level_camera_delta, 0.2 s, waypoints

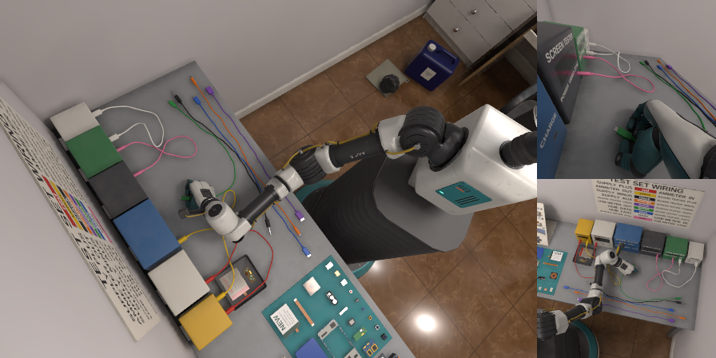R -66 1122 271, -42 90 -5, -13 0 99, 10, tips 18 29 106, 17 65 107, 6 43 74, -10 40 66, -21 39 60. Base. Camera 1118, 18 94 30, 98 -18 0

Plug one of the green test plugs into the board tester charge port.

R501504501500500500496t499504501i500496501m500500500r500500500l500500500 B500500500
